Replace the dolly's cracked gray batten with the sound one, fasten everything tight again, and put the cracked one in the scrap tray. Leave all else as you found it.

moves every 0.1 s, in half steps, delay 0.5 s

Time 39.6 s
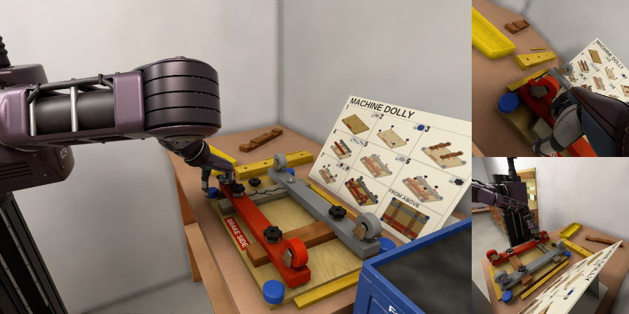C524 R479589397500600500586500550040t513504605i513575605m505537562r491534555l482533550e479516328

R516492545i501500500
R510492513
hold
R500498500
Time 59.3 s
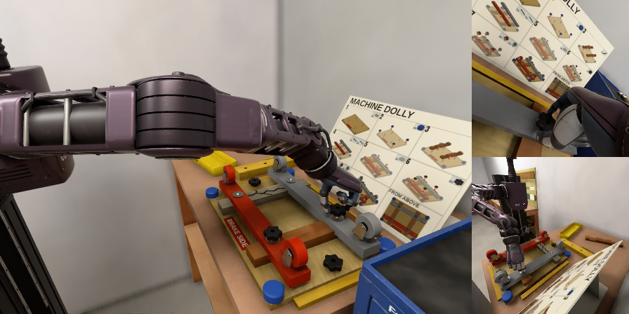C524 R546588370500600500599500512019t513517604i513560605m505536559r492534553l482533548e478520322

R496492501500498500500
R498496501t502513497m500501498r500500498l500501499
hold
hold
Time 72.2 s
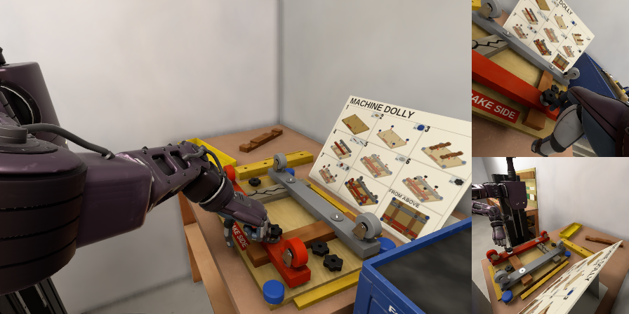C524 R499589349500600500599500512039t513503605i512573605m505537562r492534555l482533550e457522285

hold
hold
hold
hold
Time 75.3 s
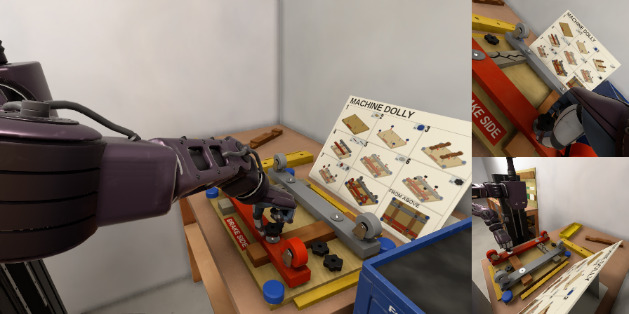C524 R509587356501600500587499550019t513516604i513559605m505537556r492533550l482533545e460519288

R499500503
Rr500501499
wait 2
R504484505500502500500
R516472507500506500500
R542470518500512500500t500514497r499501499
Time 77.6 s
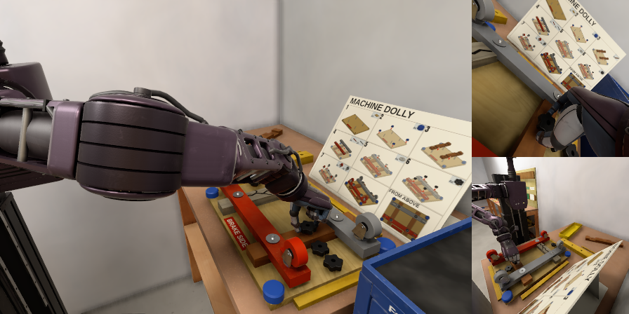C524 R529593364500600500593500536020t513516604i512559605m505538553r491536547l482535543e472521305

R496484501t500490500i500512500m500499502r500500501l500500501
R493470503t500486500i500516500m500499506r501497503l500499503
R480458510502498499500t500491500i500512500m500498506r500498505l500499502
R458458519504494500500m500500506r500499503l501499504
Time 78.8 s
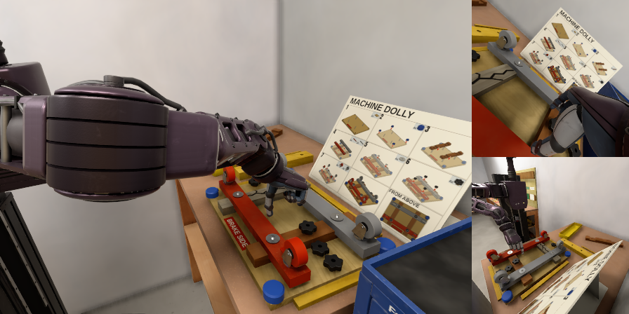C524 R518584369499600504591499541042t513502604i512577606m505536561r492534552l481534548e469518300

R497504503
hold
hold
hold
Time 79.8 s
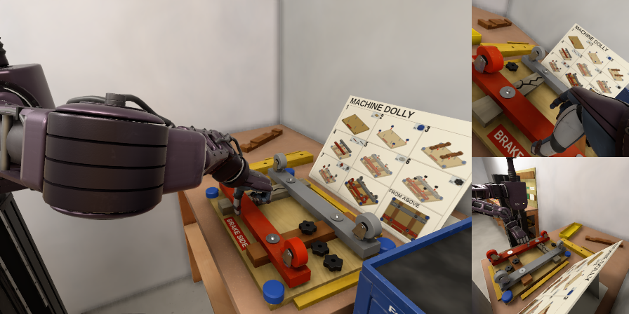C524 R500588378496599512587498550042t513502604i513577606m505536562r492533555l482533550e468521299

Rt500499500m500510499r500515498l499523495
Rl500509496
Rl500505498
Rr500501500
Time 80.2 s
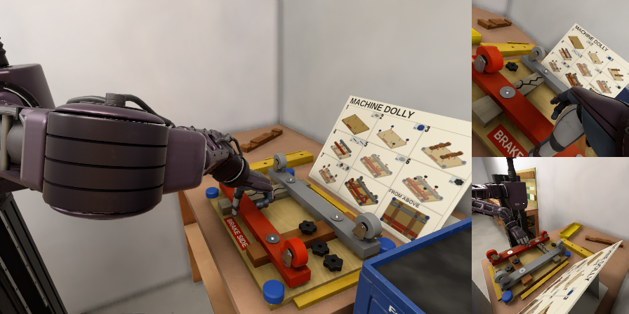C524 R500588378496599512587498550065t513493604i516587605m504555599r490543591l482534575e468521299

R498504501t500510501i500492501m500491500r500492500l500496502
R497520499i500488501m500488500r500488500l501492504
R497536499498498501500t500508501i500494500m500489500
R497544499t500505500i500496500m500495500l500498501
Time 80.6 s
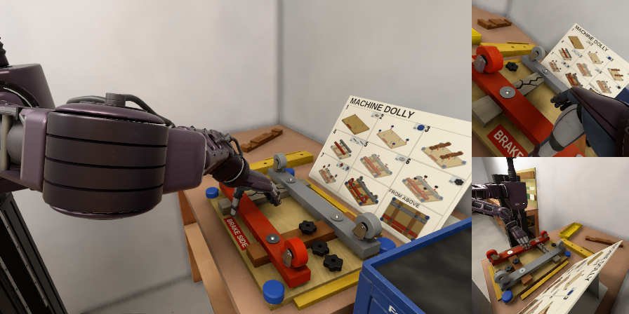C524 R500588378496599512587498550081t513489603i518589604m503589605r489589602l476586587e468521299

R496540501t500506500m500499500r500498500l500498501
R498524501t500502500m500499500r500499500l499500500
Rl500498501
R498500501
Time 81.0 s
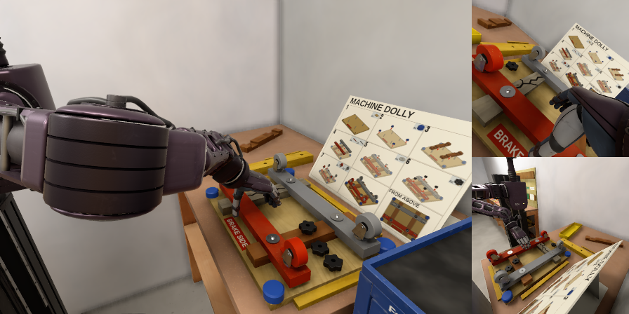C524 R500589377496599512587498550072t513497604i518581606m503582605r489582602l476583588e468522299

hold
Rt500503500i500498500m500498500r500498500l500498501
Rt500505500i500496500m500495500r500495500l500495501
Rt500505500i500496500m500495500
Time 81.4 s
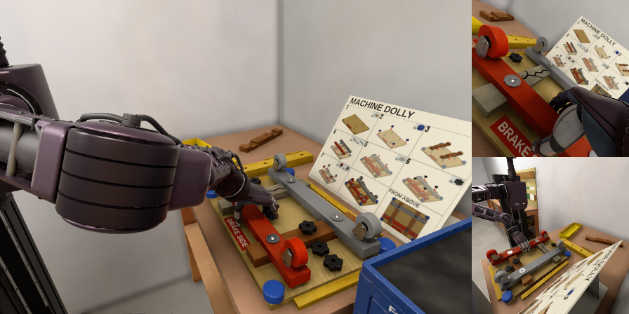C524 R500597377495599511586499550062t513503604i518577605m503577605r489577602l477579590e469526300

Rt500505500i500496500m500495500r500495500l500495500
Rt500505500i500496500m500495500r500495500l500495500
Rt500505500i500496500m500495500r500495500l500495500
Rt500504500i500496500m500495500r500495500l500495500
Rt500504500i500495500m500495500r500495500l500495500
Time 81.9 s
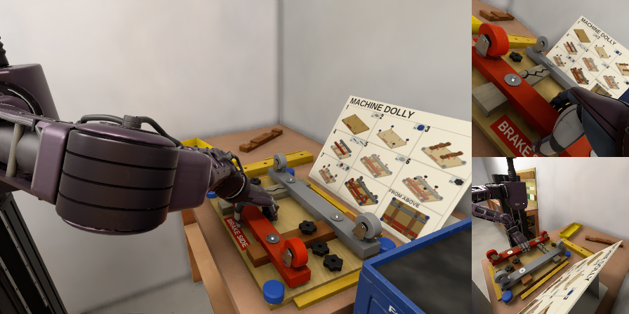C524 R500597377495599511586499550058t513504604i518575605m504574605r489575602l477575592e469526300

Rt500504500i500495500m500498500r500495500l500495500
Rt500504500i500501500m500501500r500495500l500495500
Rt500502500i500498500m500499500l500499500
Rt501519496i500489498m500493498r500497499
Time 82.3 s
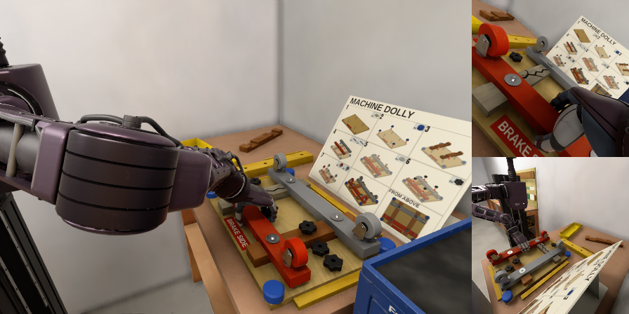C524 R500597377495599511586499550046t513510604i518570605m504568605r489569602l477568592e469526300

Rt503534488i500479495m500489497r500495499
Rt504541482i499476493m500487496r501493498
Ri499477494
R498494501t504541482i500475493m500486496l500498500
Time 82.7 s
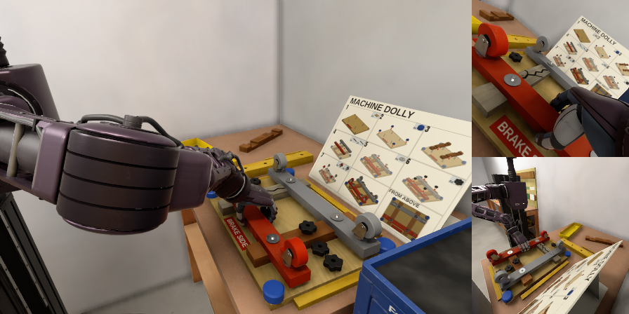C524 R500597377495599511586499550041t513513605i518567606m504565605r489563602l477563592e469526300

R498490501
R497488503
R497488508
R496488506
R497486503
R498484501
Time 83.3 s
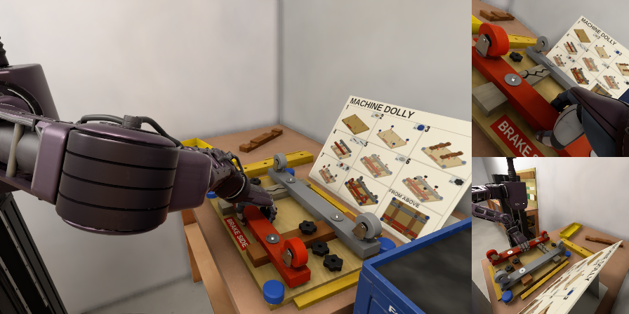C524 R500597377495599511586499551036t513516604i517566605m503564605r490562602l476562592e469526300

R500486500
R499488498
R496488500
R494486500
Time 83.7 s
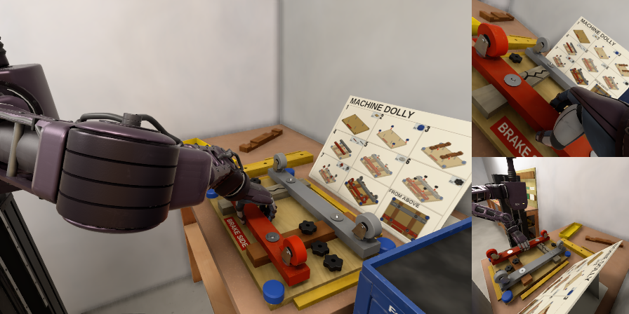C524 R500596377495599511586499550036t513516605i518566605m503564605r490562602l476561592e469525300

R497484503
R499484503
R501486502
R501484502
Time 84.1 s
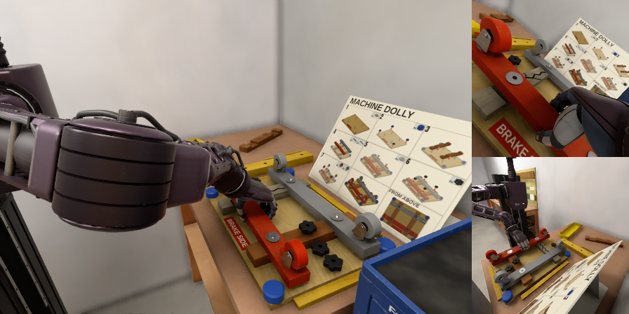C524 R500594377495599511586499550036t514516605i518566605m503564605r490562602l476561592e469524300

R498484501
R496484500t503541481r500494499
R494486500e498486494
R496484500
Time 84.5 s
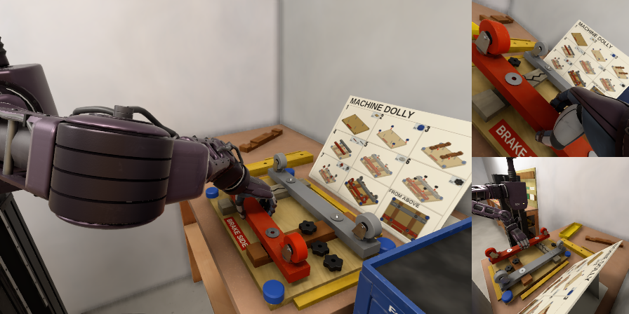C524 R500592377495599511586499550036t514516605i518566605m503564605r490562602l476561592e468523299

R498484501
R498486501
hold
hold
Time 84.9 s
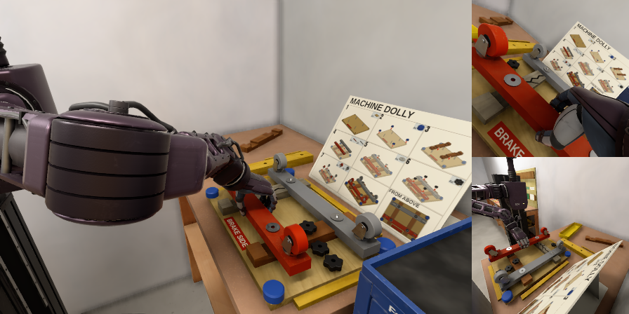C524 R500590377495599511586499550036t514516605i518566605m503564605r490562602l476561592e468522299

hold
R498478501
R497458503
R497430510
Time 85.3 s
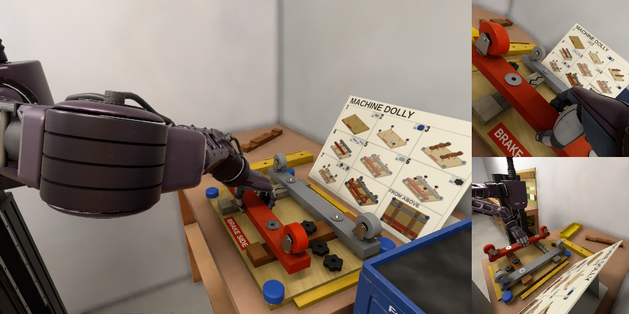C524 R500588377495599511586499550036t514516605i518566605m503564605r490562602l476561592e468520299

R497418519500498500500t502541481m501487496
R499430524500488500500
R498456527500474500500
R500478526500464500500
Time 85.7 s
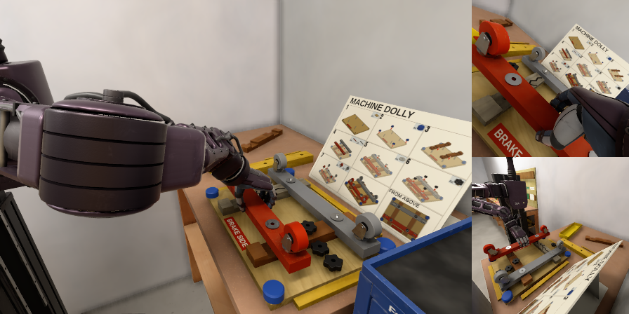C524 R500587377495599511586499550036t514516605i518566605m503564605r490562602l476561592e468520298

R499484530500458500500
R499488535500456500500t502541481l501497500
R500492537499458498500
R500494539501458497500
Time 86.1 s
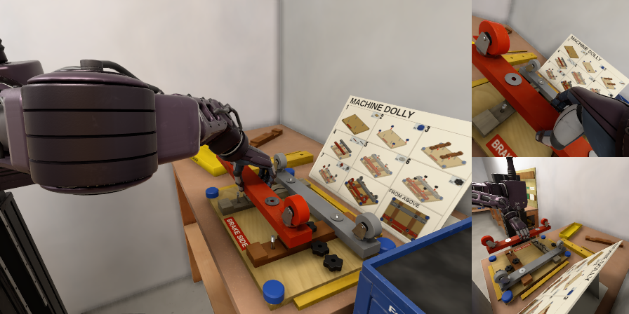C524 R500575379495599511586498551036t514516605i518566605m503564605r490562602l476561592e467514298

R499496541502458499500
R499496541500458500500
R499496541500458500500
R499496541499456498500
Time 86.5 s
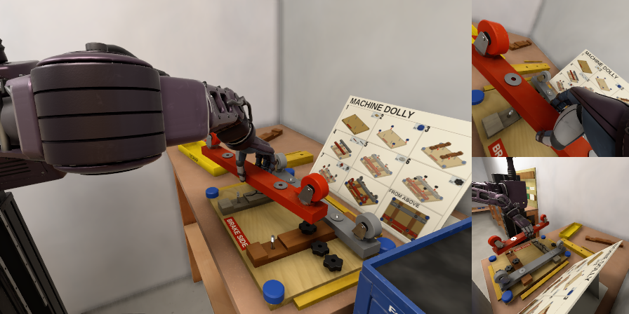C524 R500571385492599509569499572036t513516604i518566605m504564605r490562602l477561592e469511301

R499496541499456498500
R497496542499456498500
R497496542502458499500
R497496542502458499500
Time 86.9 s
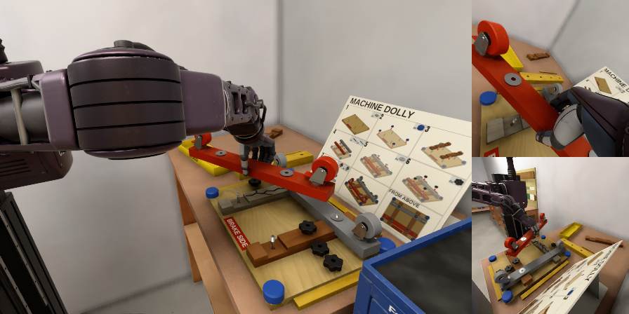C524 R501571392490599507547498588036t513516604i518566605m504564605r490562602l477560592e472512308

R499496541502458499500
R499496541499458498500
R498496539499458498500
R497496540499460498500
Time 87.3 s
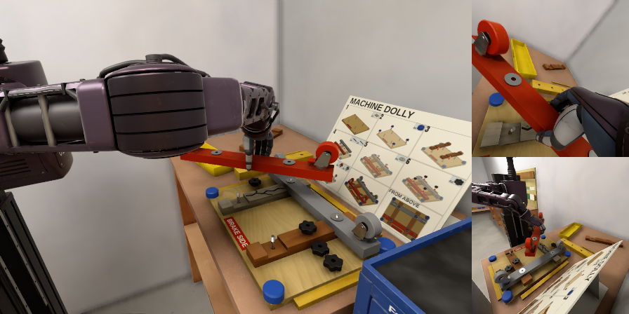C524 R501571400489599503520499598036t513516604i518566605m504564605r490562602l477560592e476516316

R497496536500464500500
R497496529500472500500
R497496519500480500500
R497496510502488499500
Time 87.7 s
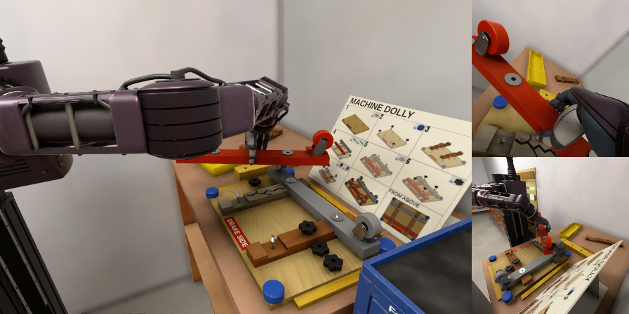C524 R501571407488599502496498600036t513516604i518566605m504564605r490562602l477560592e479521327

hold
hold
hold
B501501501
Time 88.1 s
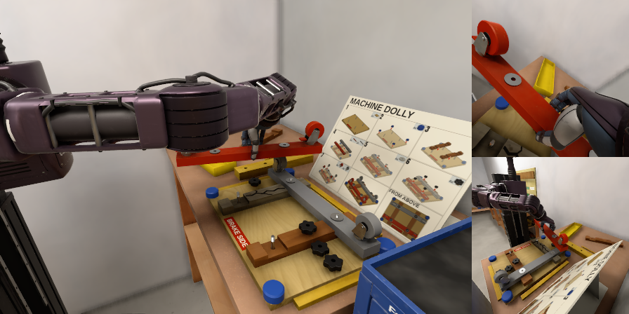C524 R502571414488599498471498596036t513516604i518566605m504564605r490562602l477560592e480523339

B508506510
B519515525
B530524540
B535529546
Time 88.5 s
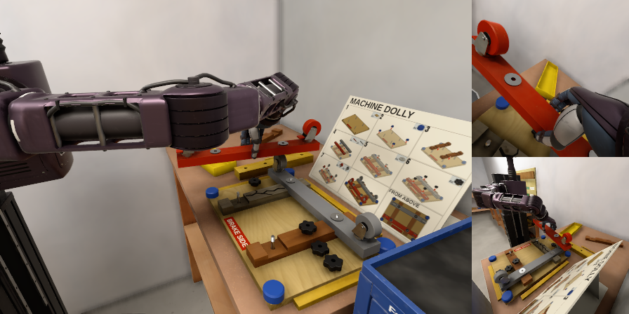C524 R502571415488599498464497593036t513516604i518566605m504564605r490562602l477560592e480524341

B533527542
R498496501 B522518528
hold
hold
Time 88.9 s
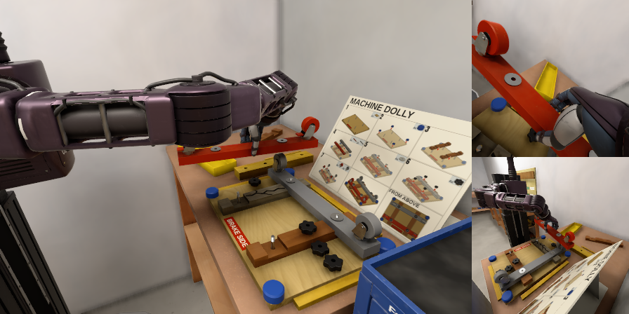C524 R502570421489599499461497592036t513516605i518566605m504564605r490562602l477560592e483524348

hold
hold
hold
hold
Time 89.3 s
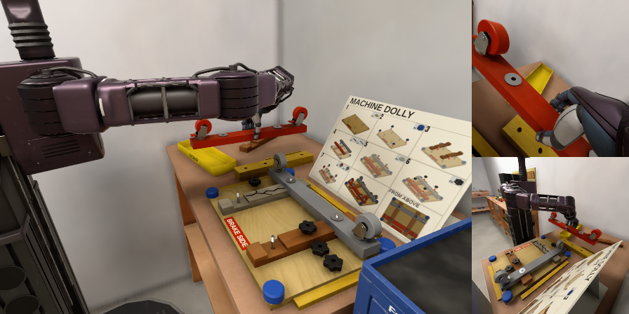C524 R504572454488599496451498587036t513516604i518566605m504564605r490562602l477560592e493524375

hold
hold
hold
hold
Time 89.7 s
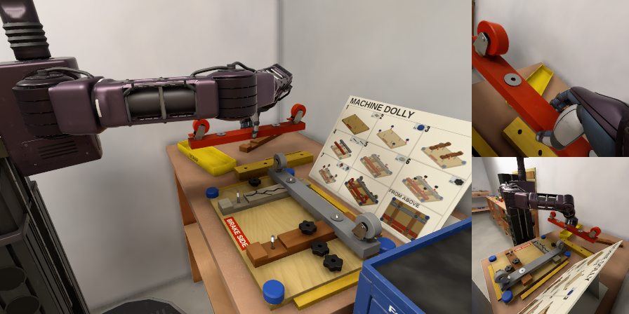C524 R503570451489599497451497587036t513516605i518566605m504564605r490562602l477560592e493524375

R494506502498498494500
R490518502496498491500
R489546500
R491572499
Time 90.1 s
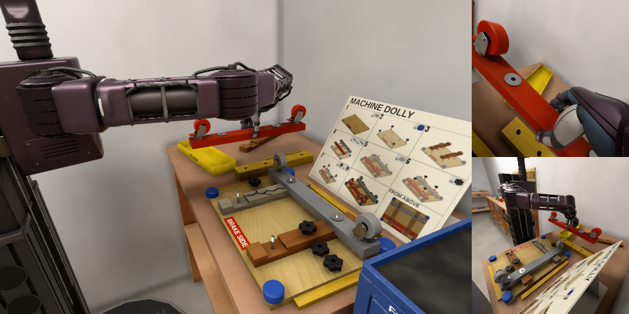C524 R503571452489599496451497587036t513516605i518566605m504564605r490562602l477560592e493524375

R496590500
R498590501
R496574501
R496554501
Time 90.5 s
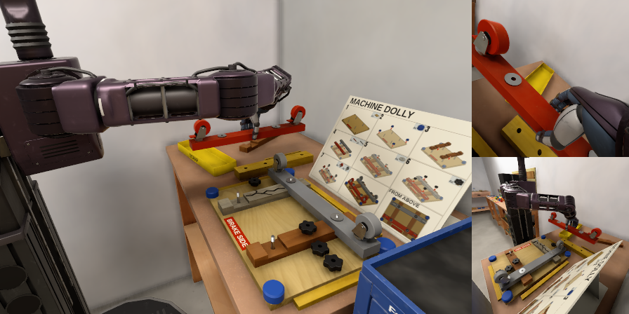C524 R503572452491600495450500587036t513516604i518566605m504564605r490562602l477560592e493524376

R496534501
R498524501
R497512499
hold
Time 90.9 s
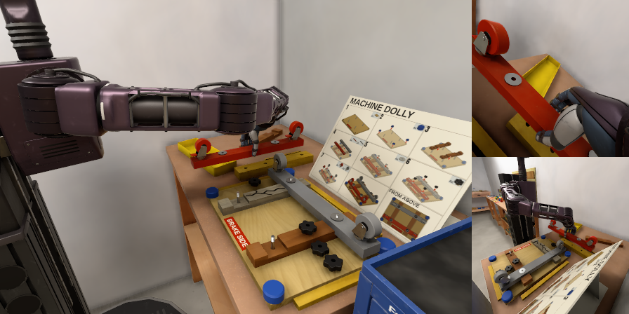C524 R503588452492600495450501587036t513516604i518566605m504564605r490562602l477560592e492533377

hold
hold
R498500501t500523494i499487498m501493499r500497500l500499500
Rt499500500i500499500m500499500r500499500l500500501
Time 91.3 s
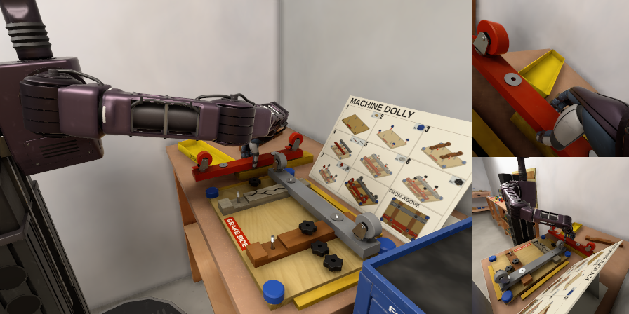C524 R502597452492600495450501587036t513516605i518566605m504564605r490562602l477560592e491539378

R498496501t500498500i500502500m500502500r500502500l500502500
R498492501t500497500i500504500m500504500r500504500l500504500
R498476501t500489499i500510500m500511500r500511500l500513499
R496456501t500484499i500515500m500514500r500513500l500516498
R496426501t500490500i500508500m500507500
R497404499t500497500i499500500
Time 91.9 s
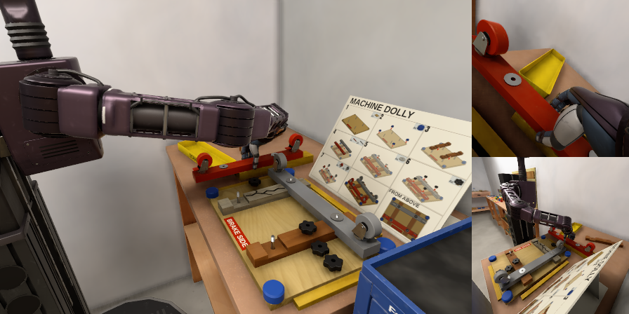C524 R502597452493600495450501587038t513514605i518566605m504564605r490562602l477560592e491539378

R503400492500502500500t500502500i500496500e510444483
R508414482500508500500
R514444471500520500500i500499500
R519470460501532502500
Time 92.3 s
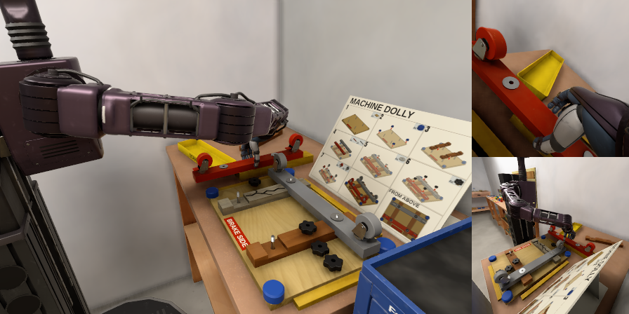C524 R503594452493600495450501587060t513504604i518577605m504575606r489573602l477573592e491537377

R526488451501540502500
R530496445500544500500
R532498444500544500500
R531498442502544499500
